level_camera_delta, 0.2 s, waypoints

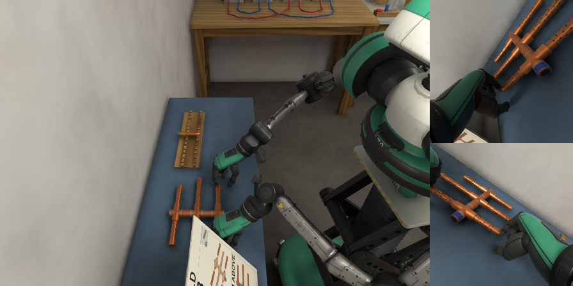R 2 817 655, -10 98 -19, -99 -11 -7, 12, tips 15 27 125, 15 65 125, 7 43 74, -10 40 66, -21 39 59. L -2 815 431, -10 94 -32, 99 10 1, 16, tips 15 -27 124, 14 -71 126, 6 -44 75, -10 -40 66, -21 -39 59. Base. Camera 837, -2 69 72, 100 3 0

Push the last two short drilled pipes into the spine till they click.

R502500485497497500502t499500500i501504501m500500500r500499500l499500500 L502502516502505499496t500500500i502509498m500500500r500500500l500500500 B500500500
